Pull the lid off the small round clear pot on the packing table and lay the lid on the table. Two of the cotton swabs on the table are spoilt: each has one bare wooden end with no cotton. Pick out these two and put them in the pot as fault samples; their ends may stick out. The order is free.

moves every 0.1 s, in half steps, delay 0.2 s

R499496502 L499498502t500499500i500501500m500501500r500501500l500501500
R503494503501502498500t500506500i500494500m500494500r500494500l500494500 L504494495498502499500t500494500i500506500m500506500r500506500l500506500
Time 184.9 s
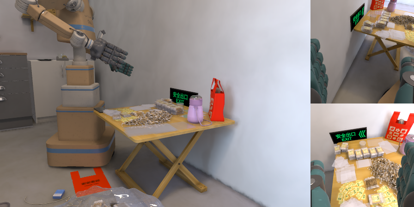C511 R440504636583542537537507407156t500404681i543593684m514593684r486593684l457593684e317429604 L426536824570539441439492421156t500597680i543407683m514407683r486407683l457407683e308469854

R510492508501504496500t500511500i500489500m500489500r500489500l500489500 L512488485497502497500t500488500i500512500m500512500r500512500l500512500
R523488514503510492500t500511500i500489500m500489500r500489500l500489500 L526476467496506494500t500488500i500512500m500512500r500512500l500512500
R538482520504518489500t500510499i500489500m500489500r500489500l500489500 L543462445492510493500t500490500i500511500m500511500r500511500l500511500
R545478522506520489500t500509499i500489500m500489500r500489500l500489500 L549456439490512492500t500490499i500511500m500511500r500511500l500511500
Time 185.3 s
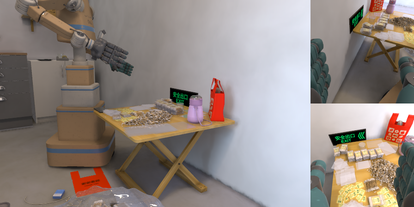C511 R442503637586539534534508406144t500413681i543583684m514583684r486583684l457583684e316433606 L429533820570537438437491423143t500587681i543418684m514418684r486418684l457418684e310471853

R545476522508520490500t500509499i500490499m500490499r500490499l500490499 L543462445492510493500t500490500i500511500m500511500r500511500l500511500
R545476524508520490500t500510499i500490499m500490499r500490499l500490499 L537464449492510493500t500490500i500511500m500511500r500511500l500511500
R550474526507518492500t500510500i500489500m500489500r500489500l500489500 L539460444492512493500t500490500i500511500m500511500r500511500l500511500
R563470531506516494500t500511500i500488500m500488500r500488500l500488500 L549454432490514492500t500490500i500511500m500511500r500511500l500511500
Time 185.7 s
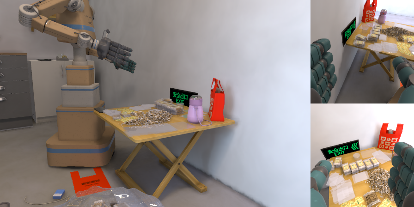C511 R452499641592531523521510403123t500422681i543571684m514571684r486571684l457571684e315446611 L438526808567529432431490428122t500577681i543429684m514429684r486429684l457429684e315477849

R571466533503514497500t500511500i500488500m500488500r500488500l500488500 L555448422490516492500t500490500i500511500m500511500r500511500l500511500
R573464534500512500500t500511500i500495500m500495500r500495500l500495500 L556446418490518492500t500490500i500504500m500504500r500504500l500504500
R573462534497506503500t500500499i500499500m500499500r500499500l500499500 L553446415490518492500t500490500i500504500m500504500r500504500l500504500
R573462534494502504500t500504500i500497500m500497500r500497500l500497500 L549446413492520493500t500497500i500502500m500502500r500502500l500502500
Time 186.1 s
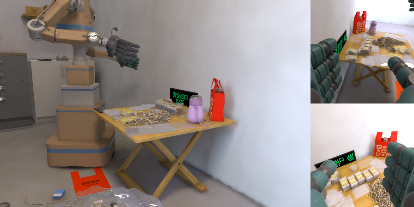C511 R467493647595527513510513401098t500433681i543558683m514558683r486558683l457558683e321464621 L449515791560520423423489437099t500567681i543442684m514442684r486442684l457442684e326485842

R573462534493498508500t500501500i500498500m500498500r500498500l500498500 L548444413492522493500t500501500i500501500m500501500r500501500l500501500
R573462534490496509500t500505500 L548446413492522493500t500497500i500501500m500501500r500501500l500501500
R574462532488494511500t500505500 L546446412494522494500t500494500i500503500m500503500r500503500l500503500
R574462532487490512500t500502500i500499500m500499500r500499500l500499500 L543444409496522494500t500500499i500501500m500501500r500501500l500501500
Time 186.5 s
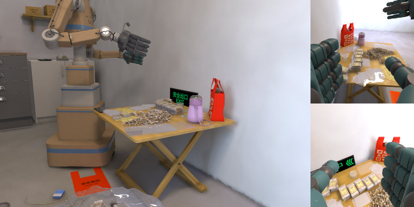C511 R486485656594533511509508401093t500437680i543556684m514556684r486556684l457556684e345479629 L462502769546511412412490453092t500562681i543444684m514444684r486444684l457444684e348495828

R573460534486488514500t500508500i500495500m500495500r500495500l500495500 L539444408496524494500t500500499
R573460534486488516500t500501500i500499500m500499500r500499500l500499500 L537444407496526494500t500493500i500503500m500503500r500503500l500503500
R575460533487488519500t500501500 L534444408498526495500t500499500i500499500m500499500r500499500l500499500
R575460533488486521500i500502500m500502500r500502500l500502500 L531444407499526496500i500499500m500499500r500499500l500499500
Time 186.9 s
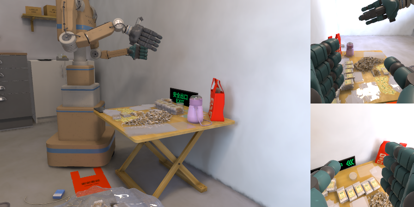C511 R501478662589543514515500401086t500441680i543554684m514554684r486554684l457554684e364480632 L470492750532506405406492468089t500560680i543445684m514445684r486445684l457445684e363496817

R574460532490484524500 L527442406502526494500t500501500
R574460532490482528500 L523440404504528495500
R568462530492484529500 L518442407504528495500
R557466526495488526500 L517444410504526495500
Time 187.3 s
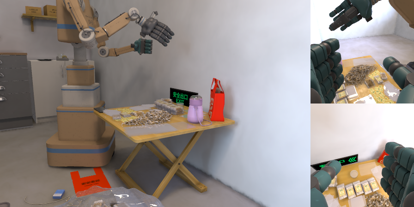C511 R520470670576562521529496404087t500442680i543555684m514555684r486555684l457555684e400471640 L477479726510505401401496490087t500558681i543445684m514445684r486445684l457445684e389490801

R538474520499490521500 L511452426504522495500
R521480512499494515500 L507466450503516497500
R509488505 L500480475503508499500
R501492504499500502500 L498490493501502498500
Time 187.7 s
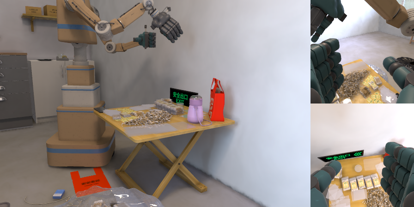C511 R530466674563573525537500407087t500442680i543555684m514555684r486555684l457555684e416461645 L479470710493508401400499507087t500558681i543445684m514445684r486445684l457445684e402483793

hold
hold
hold
hold
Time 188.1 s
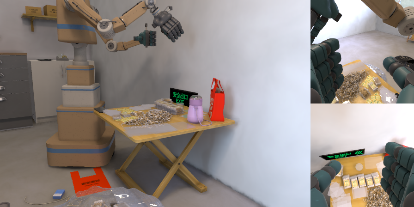C511 R531465674562575525538500407087t500442680i543555684m514555684r486555684l457555684e419458647 L480468707491509401400500509087t500558681i543445684m514445684r486445684l457445684e405480791

hold
R497494503 L495494502
R497492503 L494492504
hold
hold
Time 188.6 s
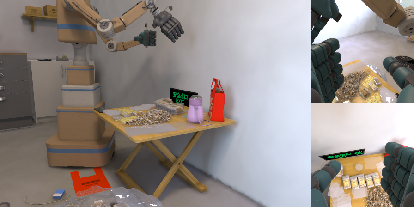C511 R531465674562574525538500407087t500442680i543555684m514555684r486555684l457555684e419458647 L480468708491509401400500509087t500558681i543445684m514445684r486445684l457445684e405480791

L497498501
hold
R497498503 L497500501
R497504503e504506506 L497504501e510502501
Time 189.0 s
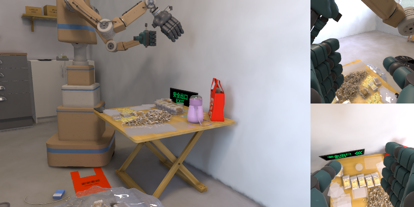C511 R531465674562574525538500407087t500442680i543555684m514555684r486555684l457555684e419458647 L480468708491509401400500509087t500558681i543445684m514445684r486445684l457445684e405480791

R497512503e507516505 L497512503e510512501
R497520501e507522505 L497520503e510520501
R497524501e507526505 L497524501e510524501
R497530501e508534503 L497530501e510530501
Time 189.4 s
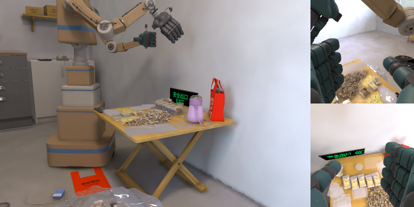C511 R531468674562574525538500407087t500442680i543555684m514555684r486555684l457555684e419462647 L480472708491509401400500509087t500558681i543445684m514445684r486445684l457445684e405484791

R497538501e505540504 L497538501e510538501
R497544501e505544504 L497544503e508540501
R497548503e502546505 L497548503e508540503
R497546503e505544504 L497546503e508540501
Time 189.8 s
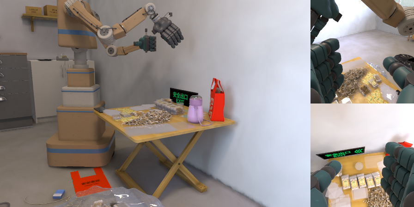C511 R531476674562574525538500407087t500442680i543555684m514555684r486555684l457555684e419468646 L480479708491509401400500509087t500558681i543445684m514445684r486445684l457445684e405490791

R497540503e507542505 L497542501e508538501
R497534501e508536503 L497534501e510536501
R497534501e508536503 L497534501e510536501
R497536501e508538503 L497536501e510538501
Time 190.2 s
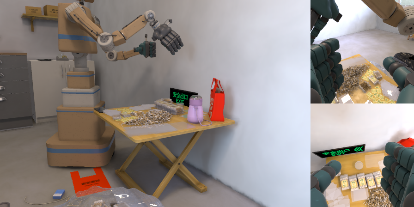C511 R531487675562574525538500407087t500442680i543555684m514555684r486555684l457555684e419479646 L480490708492509401400500509087t500558681i543445684m514445684r486445684l457445684e405501791

R497538501e508540503 L497538501e508540501
R497536501e510538501 L497536501e510540501
R497536503e509540503 L497536501e510540501
R497536503500500500500e509540503 L497536503499500502500e510540501
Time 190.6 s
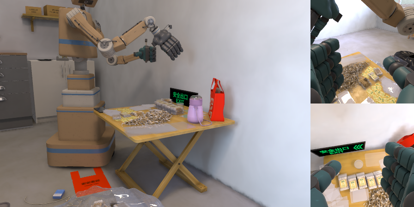C511 R531496674562575525538500407087t500442680i543555684m514555684r486555684l457555684e419488645 L480499708492509401400500508087t500558681i543445684m514445684r486445684l457445684e405510791

R499538504e508540503 L497538503e508540501
R499536502e508540501 L497538501500500500500e508540501
R497536501e508540501 L497536501e510540501
R497534501e509540499 L497534501e510540501
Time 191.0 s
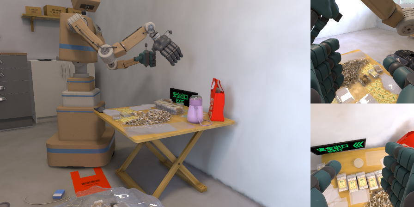C511 R531506675562575525538500407087t500442680i543555684m514555684r486555684l457555684e420498645 L480508708492509401400499508087t500558681i543445684m514445684r486445684l457445684e405520791

R497538501e508542501 L497538501e508540501
R497538501e508542501 L497540501e508542501
R497536501e509542499 L497536501e508542501
R497536501e509542499 L497536501e508542501
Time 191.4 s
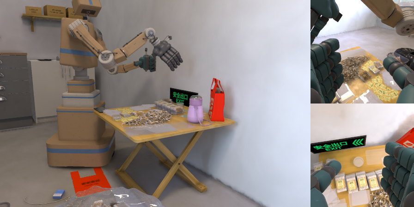C511 R531516674562575525538500407087t500442680i543555684m514555684r486555684l457555684e420510643 L480519708492509401400499508087t500558681i543445684m514445684r486445684l457445684e406533790

R497538501e509542499 L497538501e508542501
R497540501e509542499 L497540501e508542501
R497536501e509540499 L497536501e508542501
R497536501e509542499 L497536503e508542501
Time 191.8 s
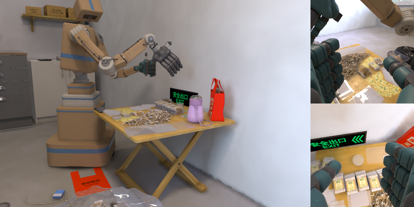C511 R531525674562575525538500407087t500442680i543555684m514555684r486555684l457555684e421519641 L480528708492509401400499508087t500558681i543445684m514445684r486445684l457445684e406543790

R499536504e509542499 L497538501e510542501
R499536504e509542499 L497538501e510542501
R497536501e510542497 L497536501e510542501
R497534501e510540497 L497534501e510542501
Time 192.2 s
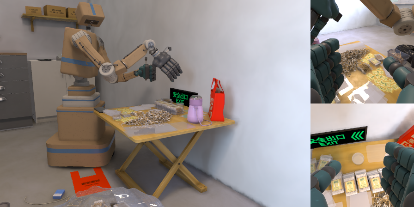C511 R531533675562575525538500407087t500442680i543555684m514555684r486555684l457555684e422526640 L480536708491509401400499508087t500558681i543445684m514445684r486445684l457445684e406551790

R497536501e510540497 L497536501e510542501
R497536501e510542497 L497536501e510542501
R497534501e510540497 L497536501e510544501
R497534501e510540495 L497534501e510544501
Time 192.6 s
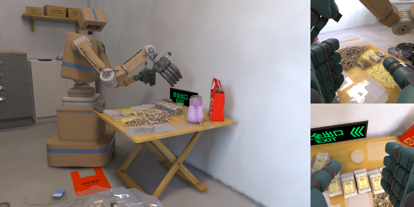C511 R530542674562575525537500407087t500442680i543555684m514555684r486555684l457555684e422536638 L479545708491509401400499509087t500558681i543445684m514445684r486445684l457445684e407561790

R497538501e510542497 L497536501e510544501
R499536502e510542497 L499536502e510544501
R499528502e511538493 L499530502e510544501
R497522501e513534492 L497524501e513542500
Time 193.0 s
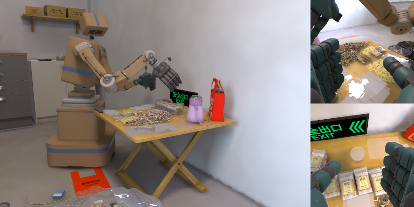C511 R530551675562575525538500407087t500442680i543555684m514555684r486555684l457555684e423545636 L479554708492509401400499508087t500558681i543445684m514445684r486445684l457445684e407571790

R497514501e511528493 L497518501e511534500
R498508499e507518498 L497510501e510520501
L497502501e508506501
hold
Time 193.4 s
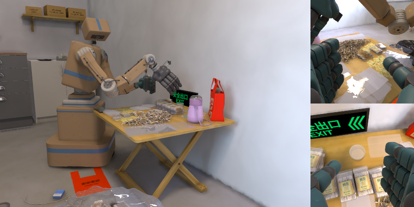C511 R530556674562575525537500407087t500442680i543555684m514555684r486555684l457555684e425552633 L480559708492509401400499508087t500558681i543445684m514445684r486445684l457445684e408582789

hold
hold
R502502505497498503500
R510506508493496508500 L497498501501500498500
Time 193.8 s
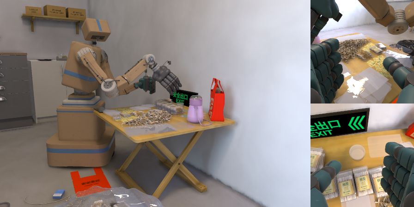C511 R530556674562575525537500407087t500442680i543555684m514555684r486555684l457555684e425552632 L479559708492509401400499508087t500558681i543445684m514445684r486445684l457445684e408582789

R521512514490492516500
R526518517486490521500
R528520523483488524500
R530522523483488526500
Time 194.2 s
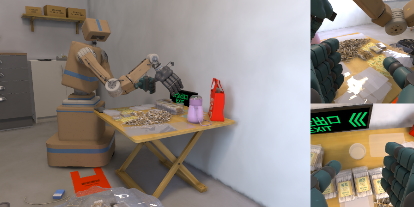C511 R534559676554581524542499409087t500442680i543555684m514555684r486555684l457555684e431552638 L479559708492509401400500508087t500558681i543445684m514445684r486445684l457445684e408582789

R532522524483488526500
R530522523483488526500
R531524521481488525500
R531526521481488525500
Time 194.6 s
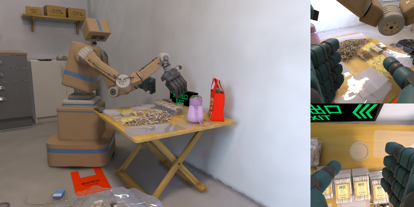C511 R542566682532593517553497415087t500442680i543555684m514555684r486555684l457555684e449543658 L479559708492509401400500508087t500558681i543445684m514445684r486445684l457445684e408582789

R526532522479488522500
R521536518479488518500
R514530514483490511500
R508518507489494507500
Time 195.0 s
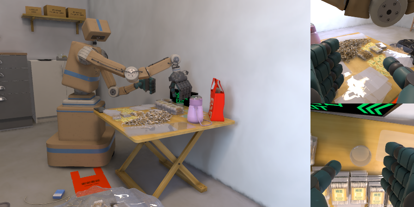C511 R547572686514599507561497421087t500442680i543555684m514555684r486555684l457555684e457532671 L479559708492509401400500508087t500558681i543445684m514445684r486445684l457445684e408582789

R502506501
hold
hold
hold
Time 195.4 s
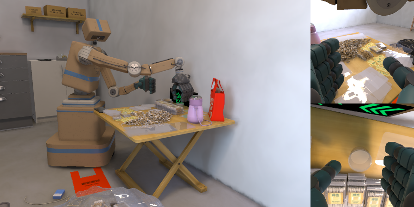C511 R549576687508600501564495424087t500442680i543555684m514555684r486555684l457555684e461523679 L479559708492509401400500508087t500558681i543445684m514445684r486445684l457445684e408582789

R493508502t500505500i500495500m500495500r500495500l500495500
R490520503
R490528503i500495500m500495500r500495500l500495500
R493528502t500501500i500499500m500499500r500499500l500499500
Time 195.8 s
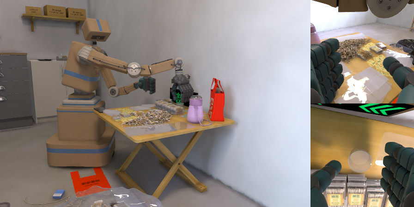C511 R549578687509600501564495424084t500443680i543553684m514553684r486553684l457553684e461525679 L479559708492509401400500508087t500558681i543445684m514445684r486445684l457445684e408582789

R494524500t500505500i500498500m500498500r500498500l500498500
R494518500t500502500i500498500m500498500r500498500l500498500
R495508502t500504500
R495500502t500510499i500495500m500495500r500495500l500495500
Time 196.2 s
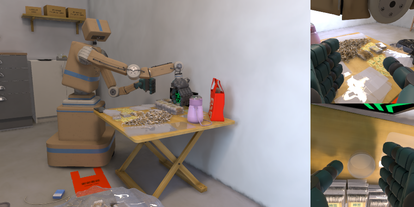C511 R548585687509600501564495423077t500447680i543550684m514550684r486550684l457550684e460529679 L479560708492509401400500508087t500558681i543445684m514445684r486445684l457445684e408582789

Rt500502500i500499500m500499500r500499500l500499500
Rt500499500
Rt500502500i500497500m500497500r500497500l500497500
Rt500505500i500495500m500495500r500495500l500495500
Ri500495500m500495500r500495500l500495500
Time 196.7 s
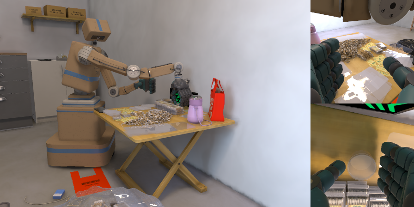C511 R548586687509600501564495423071t500451680i543547684m514547684r486547684l457547684e459529679 L479559708492509401400500508087t500558681i543445684m514445684r486445684l457445684e408582789

Rt500505500i500495500m500495500r500495500l500495500
Rt500505500i500495500m500495500r500495500l500495500
Rt500505500i500495500m500495500r500495500l500495500
Rt500505500i500495500m500495500r500495500l500495500
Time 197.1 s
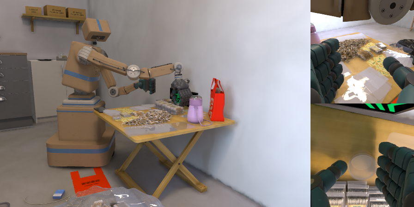C511 R548586687509600501564495423060t500455680i543542684m514542684r486542684l457542684e459529679 L479560708492509401400500508087t500558681i543445684m514445684r486445684l457445684e408582789

Rt500499500i500494500m500500499r500500499l500494500
Rm500501500r500501500
Ri500494500l500494500
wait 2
Ri500494500l500494500
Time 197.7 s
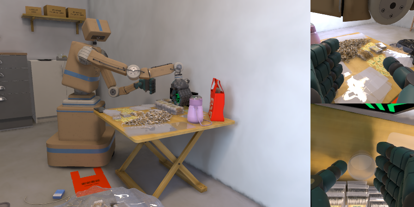C511 R548586687509600501564495423057t500454681i543538684m514538684r486538684l457538684e459529679 L479560708492509401400500508087t500558681i543445684m514445684r486445684l457445684e408582789

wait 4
Ri500499500m500499500r500499500l500499500
Rt500508499i500496499m500496499r500496499l500496499
Rt500516497i500492498m500492498r500492498l500492498
Rt500521495i500490498m500490498r500490498l500490498
hold
Rt500520495
